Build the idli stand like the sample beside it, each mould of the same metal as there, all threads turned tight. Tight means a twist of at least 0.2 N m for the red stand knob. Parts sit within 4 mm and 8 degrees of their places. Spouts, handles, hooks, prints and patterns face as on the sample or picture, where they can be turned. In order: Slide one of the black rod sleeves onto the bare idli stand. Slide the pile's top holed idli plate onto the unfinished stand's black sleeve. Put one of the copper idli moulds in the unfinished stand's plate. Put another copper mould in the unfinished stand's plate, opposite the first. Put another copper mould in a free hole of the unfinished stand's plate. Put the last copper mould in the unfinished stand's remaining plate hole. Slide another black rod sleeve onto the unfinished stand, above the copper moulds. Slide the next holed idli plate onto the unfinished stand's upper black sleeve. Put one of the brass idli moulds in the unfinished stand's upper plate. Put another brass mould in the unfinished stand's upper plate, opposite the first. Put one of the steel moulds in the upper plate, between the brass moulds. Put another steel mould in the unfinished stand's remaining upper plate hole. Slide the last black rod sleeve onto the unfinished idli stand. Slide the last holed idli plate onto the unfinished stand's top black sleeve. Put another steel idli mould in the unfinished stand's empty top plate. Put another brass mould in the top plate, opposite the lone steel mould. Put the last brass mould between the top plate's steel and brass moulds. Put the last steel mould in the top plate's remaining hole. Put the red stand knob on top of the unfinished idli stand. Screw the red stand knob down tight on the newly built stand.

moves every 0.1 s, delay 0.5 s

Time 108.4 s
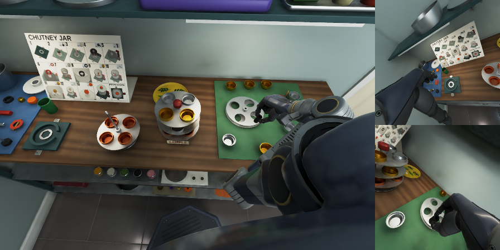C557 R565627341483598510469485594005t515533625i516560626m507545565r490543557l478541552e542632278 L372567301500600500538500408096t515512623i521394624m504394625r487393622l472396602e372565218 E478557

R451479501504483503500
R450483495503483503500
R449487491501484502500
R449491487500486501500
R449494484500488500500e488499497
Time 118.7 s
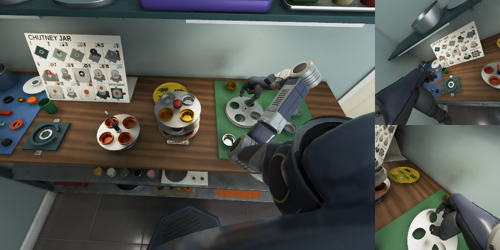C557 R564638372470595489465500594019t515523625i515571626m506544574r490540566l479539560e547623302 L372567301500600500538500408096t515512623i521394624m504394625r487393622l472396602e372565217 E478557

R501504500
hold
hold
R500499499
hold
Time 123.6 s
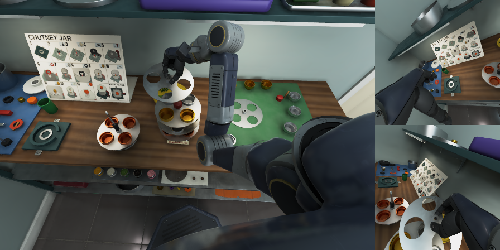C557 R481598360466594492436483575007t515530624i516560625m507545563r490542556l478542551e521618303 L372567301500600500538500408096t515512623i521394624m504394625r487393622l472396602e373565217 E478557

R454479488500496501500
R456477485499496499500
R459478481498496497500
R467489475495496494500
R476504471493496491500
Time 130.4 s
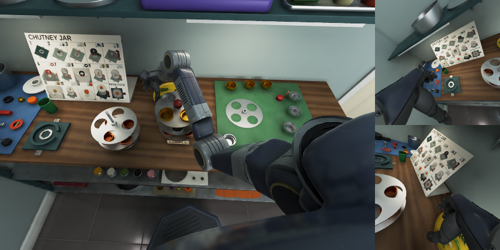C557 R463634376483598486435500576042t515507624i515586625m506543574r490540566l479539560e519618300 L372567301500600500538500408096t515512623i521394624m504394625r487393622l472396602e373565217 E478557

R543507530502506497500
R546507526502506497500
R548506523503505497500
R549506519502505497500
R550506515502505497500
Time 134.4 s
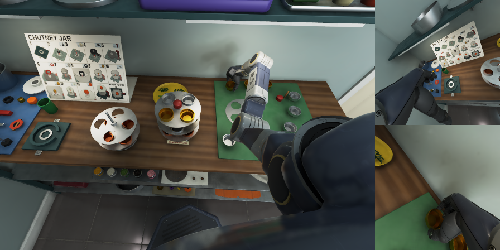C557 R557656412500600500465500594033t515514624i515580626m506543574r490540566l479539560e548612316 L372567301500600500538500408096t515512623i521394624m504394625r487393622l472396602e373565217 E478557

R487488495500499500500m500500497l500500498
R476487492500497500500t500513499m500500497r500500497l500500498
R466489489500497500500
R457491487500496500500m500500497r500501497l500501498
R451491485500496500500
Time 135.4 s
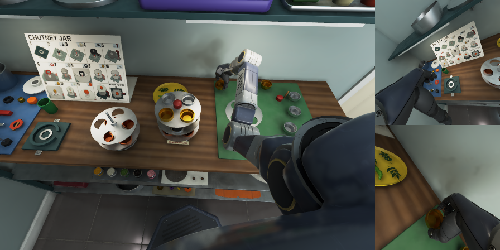C557 R539650407500600501460500592031t515514625i515578625m506544565r490540558l479540553e541616311 L372567301500600500538500408096t515512623i521394624m504394625r487393622l472396602e373565217 E478557

R450491485500496500500
R450491484500495500500
R450490484499495501500
R450490485499495501500
R450491485500496500500
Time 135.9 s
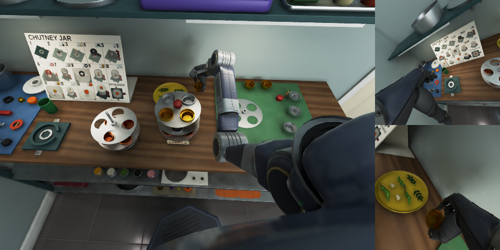C557 R511645399500600500453500588032t515514624i515578625m506545563r490541557l478541551e533619305 L372567301500600500538500408096t515512623i521394624m504394625r487393622l472396602e373565217 E478557

R450490485500496500500
R450490485500495501500
R450490484500495501500
R450491484500496500500
R450490485501496500500
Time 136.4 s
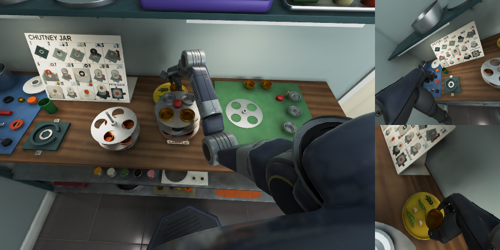C557 R483640391500600500445500584032t515514624i515578625m506545563r490542556l478541551e525619304 L372567301500600500538500408096t515512623i521394624m504394625r487393622l472396602e373565217 E478557

R450490485501495501500
R450490485500495501500
R451490484500496500500
R451490484500496500500
R451490484500495501500
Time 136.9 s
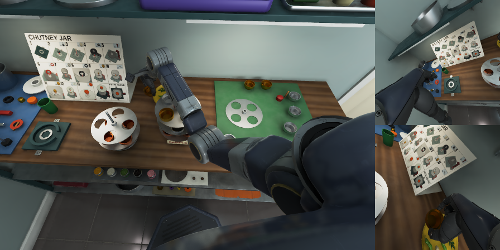C557 R455635383500600500439500579032t515514624i515578625m506545563r490542556l478541551e515614305 L372567301500600500538500408096t515512623i521394624m504394625r487393622l472396602e373565217 E478557

R452489481500495501500
R456490476500495501500
R468491465501495501500
R482493455501494501500
R498496453500495500500
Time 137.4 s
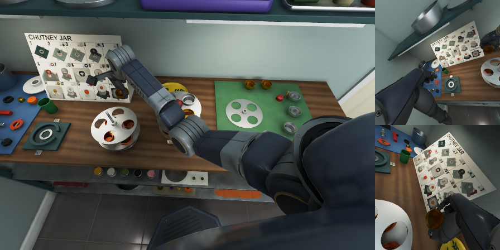C557 R427630375500600500432501573032t515514624i515578625m506545563r490542556l478541551e502603306 L372567301500600500538500408096t515512623i521394624m504394625r487393622l472396602e373565217 E478557

R509498457500496500500
R513500465500497500500e508523482
R512500473499497500500
R510501481499498500500
R507502486
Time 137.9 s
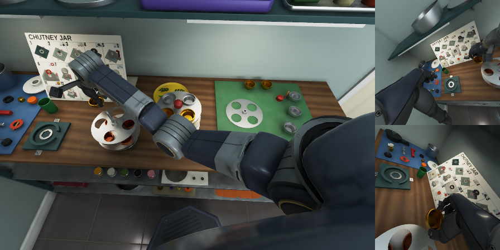C557 R409626357500600500425499566032t515514624i515578625m506545563r490542556l478541551e493597302 L373567301500600500538500408096t515512623i521394624m504394625r487393622l472396602e373565217 E478557

R505503492500499500500
R503502496
R502501498
hold
hold
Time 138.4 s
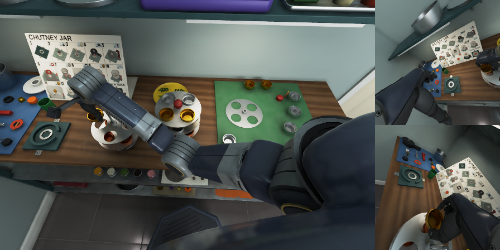C557 R414627341499600500422499562032t515514624i515578625m506545563r490542556l478541551e497608293 L372567301500600500538500408096t515512623i521394624m504394625r487393622l472396602e373565217 E478557

hold
hold
R502499500
R503499500
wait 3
R501505499
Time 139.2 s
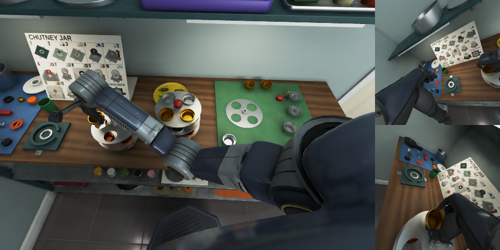C557 R415628340499600500421499562032t515514624i515578625m506545563r490542556l478541551e499610292 L372567301500600500538500408096t515512623i521394624m504394625r487393622l472396602e373565217 E478557

R501511499
R501513499
R501512499500500500500
R501509499
R501506499t500510499i501491499r500501500
R501503499t500503500i500497500
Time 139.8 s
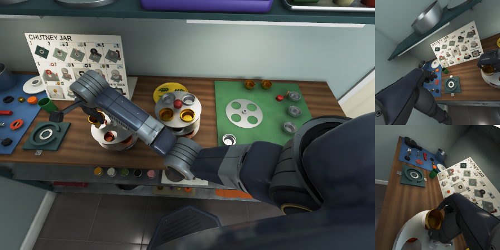C557 R415628340499600500421499562032t515514624i515578625m506545563r490542556l478541551e499611292 L372567301500600500538500408096t515512623i521394624m504394625r487393622l472396602e373565217 E478557

Rt500499500i500501500r500499500
Rt500498500i500502500r500499500
Rt500497500i500503500
Rt500496500i500504500
Ri500504500m500499505r500500503l500500503
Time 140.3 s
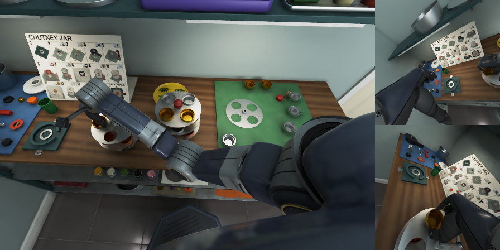C557 R415634340500600500421500562032t515514624i515578625m506545563r490542556l478541551e500612291 L372567301500600500538500408096t515512623i521394624m504394625r487393622l472396602e373565217 E478557

Rm500498507r500499504l500499503
R502495500t500498500i500503500m500498507r500499507l501498506
R502486500m500500506l500499503
R502475500m500500505r500500504l500500503
R503466499r500500502l500500502
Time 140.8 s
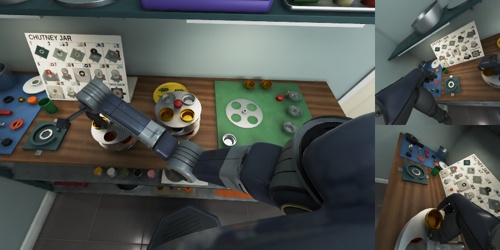C557 R415635340500600500421500562038t515511624i515582625m506545563r490542556l478541551e501612291 L372567301500600500538500408096t515512623i521394624m504394625r487393622l472396602e373565217 E478557

R505458501r500500502
R509452503501501500500l501500501
R517452506501503501500l501500501
R526457510502504502500
R536468514503506503500
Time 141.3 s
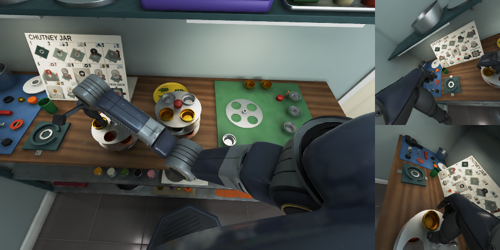C557 R415629340499600500421500562042t515508624i514586625m506543573r490541564l478540557e499611292 L372567301500600500538500408096t515512623i521394624m504394625r487393622l472396602e373565217 E478557

R545483517503507504500
R550496519503508504500l500500501
R551502520503509503500
R551504518503509503500
R551504517504509503500
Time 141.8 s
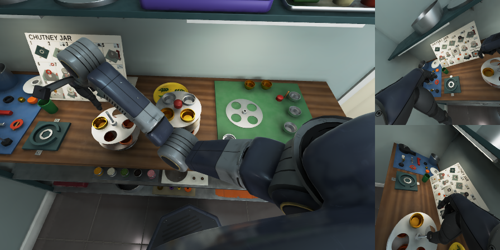C557 R422605343498600502424497564042t515507624i514587625m506543574r490541566l479539559e496604297 L373567301500600500538500408096t515512623i521394624m504394625r487393622l472396602e373565217 E478557

R552505517504509502500
R552505516503509502500
R552504514503510502500
R553504512502510501500
R553505510502510501500
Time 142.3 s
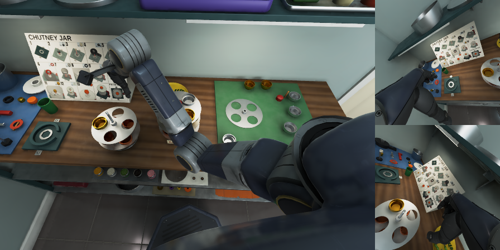C557 R447602353491599509435487575042t515507624i514587625m506543574r490541566l479539560e507614297 L372567301500600500538500408096t515512623i521394624m504394625r487393622l472396602e373565217 E478557

R553505508502511500500
R554505506501511500500
R554507503500510500500
R553509500499510500500
R552511497499511499500
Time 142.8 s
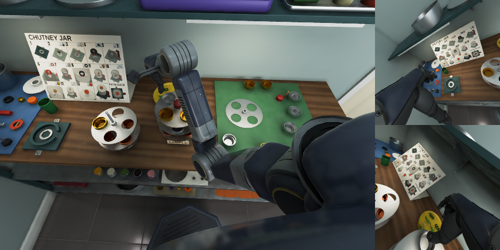C557 R474605362489598517450480584042t515507624i514587625m506543574r490541566l479539560e519622294 L372567301500600500538500408096t515512623i521394624m504394625r487393622l472396602e373565217 E478557

R552513495498510499500
R552514493497509499500
R551515491496508499500
R550516490495507499500
R550517489494506499500
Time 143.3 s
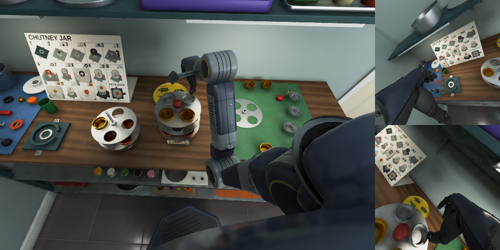C557 R503609365492598520468479592042t515507624i514587625m506543574r490541566l479539560e529627289 L372567301500600500538500408096t515512623i521394624m504394625r487393622l472396602e373565217 E478557

R549518487494505499500
R548519486494504499500
R548520485494503499500
R547520483495503499500
R546521481495503499500
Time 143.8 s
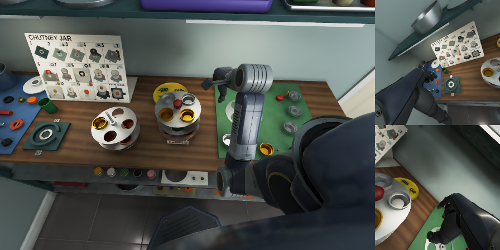C557 R531617361497599515483485597042t515507624i514587625m506543574r490541566l479539560e536631282 L372567301500600500538500408096t515512623i521394624m504394625r487393622l472396602e373565217 E478557

R544520478495503499500
R542519474495503500500
R537517467496503500500
R529513459499505500500
R520511455501506499500
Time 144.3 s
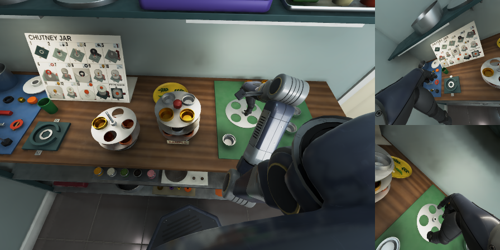C557 R557627353499600504490496599042t515507624i514587625m506543574r490541566l479539560e540632277 L372567301500600500538500408096t515512623i521394624m504394625r487393622l472396602e373565217 E478557

R511511456502506499500
R505514466501505500500
R503519479501504500500
R502521490
R501518496
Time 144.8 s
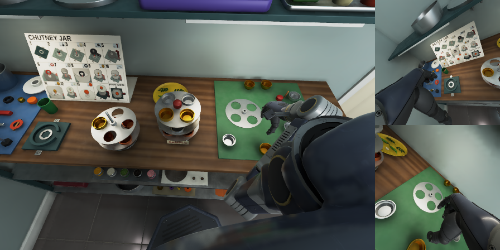C557 R577637336499600498497502600042t515507624i514587625m506543574r490541566l479539560e541633269 L372567301500600500538500408096t515512623i521394624m504394625r487393622l472396602e372565217 E478557

R501513498
R501508499
R501504499
hold
hold
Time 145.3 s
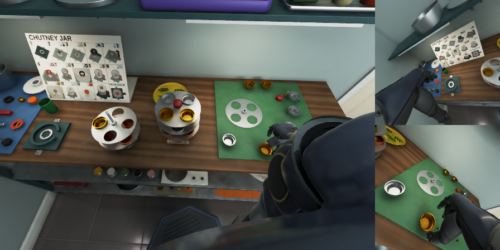C557 R581646322500600500505500600042t515507624i514587625m506543574r490541566l479539560e538631246 L372567301500600500538500408096t515512623i521394624m504394625r487393622l472396602e373565218 E478557

hold
hold
R501500500
hold
R500501500
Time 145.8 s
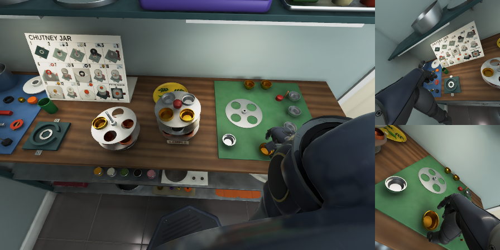C557 R581650321500600500505500600042t515507624i514587625m506543574r490541566l479539560e538630242 L372567301500600500538500408096t515512623i521394624m504394625r487393622l472396602e372565218 E478557

hold
R501500499
hold
R501501499e503500497
R501507500e502498493
R501513500t500504500i500496500
R501514499t500505500
R501511499i500495500
Rt500504500i500495500
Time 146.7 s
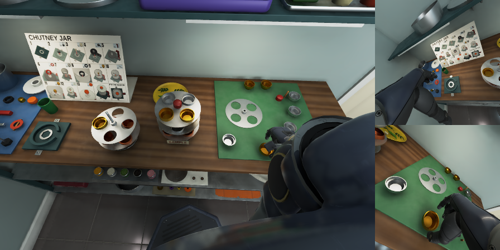C557 R581650321500600500505500600042t515507624i514587625m506543574r490541566l479539560e538630242 L372567301500600500538500408096t515512623i521394624m504394625r487393622l472396602e372565218 E478557

Rt500503500i500495500
Rt500503500i500495500
Rt501500500i501498500
Rt501505500i501495500m500500499r500500499l500500499
Rt501510499i501491499m500500497r500500497l500500497
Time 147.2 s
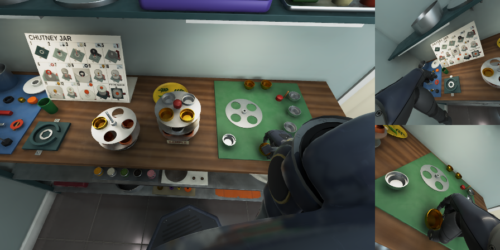C557 R581656321500600500505500600036t515512624i515582625m506543574r490541566l479539560e538629238 L372567301500600500538500408096t515512623i521394624m504394625r487393622l472396602e373565218 E478557

R500499500t500512499i501489499l501500497
R500491500t500513498i501487498m500500497r500500497
R498481503500498501500m500500497r500500497l501501498
R494476510501494501500m500500497l501500498
R488474518501489500500m500500497r500500497l500500498
R482476524502485500500m500500497l500500498
R478479529502483500500m500500497r500501497l500500498
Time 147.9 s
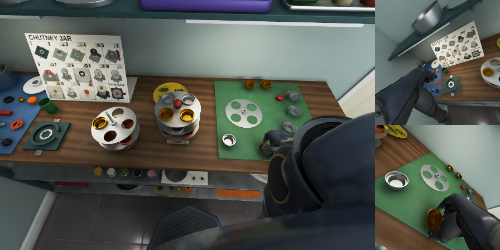C557 R580655321500600500505500600031t515514624i515578626m506543571r490540563l479539557e538629238 L372567301500600500538500408096t515512623i521394624m504394625r487393622l472396602e372565218 E478557

R474480530502482501500
R470478530503481501500m500501497r500501498l500501498
R467476529504481501500
R465475528504482502500
R462474528504483503500m500501499r499501499l500501499
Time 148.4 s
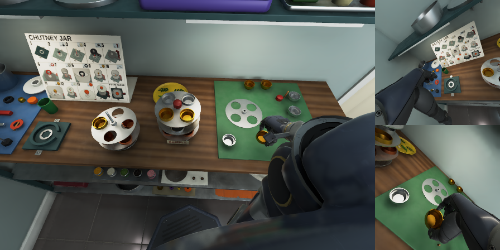C557 R574642330500600502487498599031t515514624i515578625m506543566r490540559l479540554e540632252 L372567301500600500538500408096t515512623i521394624m504394625r487393622l472396602e372565218 E478557

R461474527504484503500
R460475525504486503500
R459475522504487503500
R457476519503487502500
R455477518502488502500
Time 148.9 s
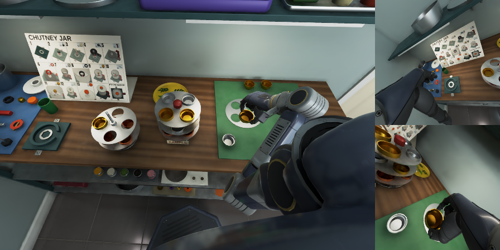C557 R556630347496600508454492588032t515514624i515578625m506544563r490541557l478541552e541633274 L372567301500600500538500408096t515512623i521394624m504394625r487393622l472396602e373565218 E478557

R453479515502490502500
R451481511502492502500
R449483507501493501500
R448486503500494501500
R448490499500496500500
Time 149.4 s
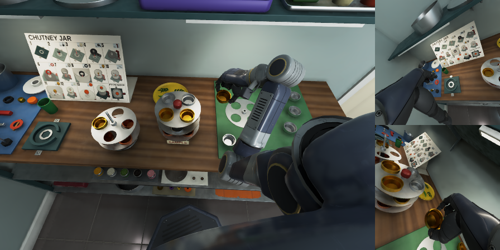C557 R532617360490599511433485572032t515514624i515578625m506545562r490542556l478542551e538628291 L372567301500600500538500408096t515512623i521394624m504394625r487393622l472396602e373565217 E478557

R447493495500497500500
R447496491500498500500e480496497
R448499488499499499500
R448502484499500499500
R450504481499501499500
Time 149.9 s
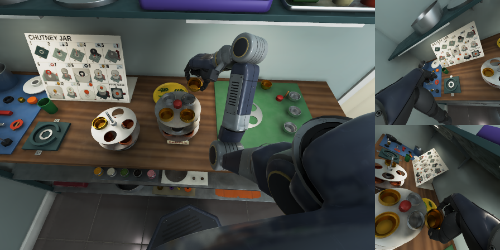C557 R504608365486598511424483562032t515514624i515578625m506545562r490542556l478542551e530622300 L372567301500600500538500408096t515512623i521394624m504394625r487393622l472396602e373565217 E478557

R452507478499502498500
R453507476498503497500
R454508473497504496500
R456510471496504496500
R462516474496503496500
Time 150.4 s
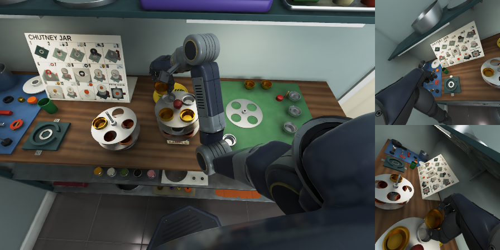C557 R475607358488599509422486561032t515514624i515578625m506545562r490542556l478542551e521621298 L372567301500600500538500408096t515512623i521394624m504394625r487393622l472396602e373565217 E478557

R471523478496503496500
R483526485
R492526492499501499500
R497521497
R500515498
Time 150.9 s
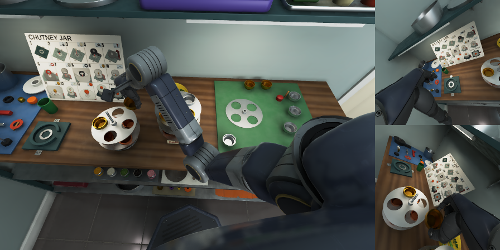C557 R449612344496600503425495566032t515514624i515578625m506545562r490542556l478542551e512619293 L372567301500600500538500408096t515512623i521394624m504394625r487393622l472396602e373565217 E478557

R501509499
R501505499
R501502499
hold
hold
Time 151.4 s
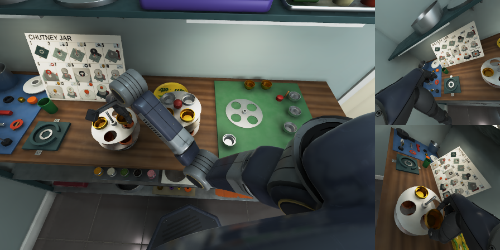C557 R442625339500600500427500568032t515514624i515578625m506545562r490542556l478542551e512621288 L372567301500600500538500408096t515512623i521394624m504394625r487393622l472396602e373565217 E478557

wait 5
R502504500
R502510501
R501513501
R501512500
R501508500
R502505499t501509499i501491499r500501500
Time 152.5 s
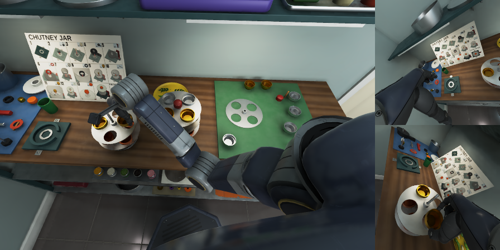C557 R442628339500600500427500568032t515514624i515578625m506545562r490542556l478542551e513622287 L372567301500600500538500408096t515512623i521394624m504394625r487393622l472396602e373565217 E478557

R502503499t500503500i500497500
R501502500t500499500i500501500r500499500
Rt500498500i500502500r500499500
Rt500497500i500503500
Rt500496500i500504500
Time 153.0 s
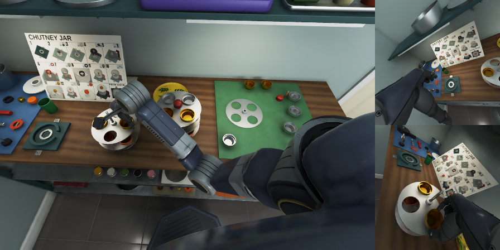C557 R442633339500600500427500568032t515514624i515578625m506545562r490542556l478542551e516624285 L372567301500600500538500408096t515512623i521394624m504394625r487393622l472396602e373565217 E478557

Ri500505500m500499505r500500503l500498504
Rm500498507r500499504l500499503
R502494499t500498500i500503500m500498507r500499507l501498506
R502485499m500500506l501499504
R504474499m500500505r500500504l500500503
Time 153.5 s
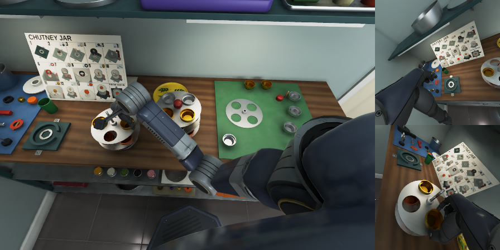C557 R442635339500600500427500568036t515512624i515580626m506545562r490542556l478542551e516624285 L372567301500600500538500408096t515512623i521394624m504394625r487393622l472396602e373565217 E478557

R508465500501500501500r500500502l500500502
R518463502502499502500r500500502
R532464503503498504500
R545472504504497505500l501500501
R553482505505497506500
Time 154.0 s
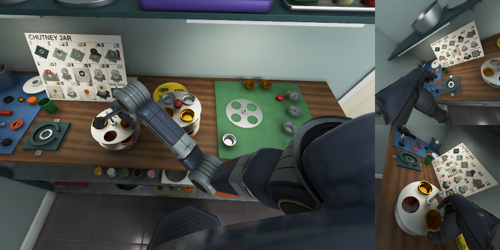C557 R442632339500600500427500568042t515508624i515586626m506543571r490541563l478539557e515624286 L372567301500600500538500408096t515512623i521394624m504394625r487393622l472396602e373565217 E478557

R556489506505497506500
R556492505505497505500
R556493505503497504500
R556495505502497503500
R556497504502498502500
